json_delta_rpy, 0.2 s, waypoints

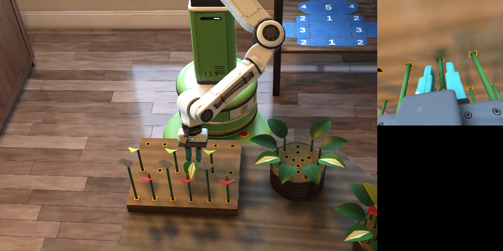R 776 2 842, 28 0 -96, 0 100 0, 22. Base. Camera 2089 247 2351, -70 -13 -71, -11 99 -8

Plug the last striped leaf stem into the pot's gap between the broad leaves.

{"arm": {"position": {"x": 0.0, "y": 0.0, "z": 0.2}, "grip": 0.00}, "base": {"forward": -0.1, "left": 0.1, "turn_left": 0.0}}
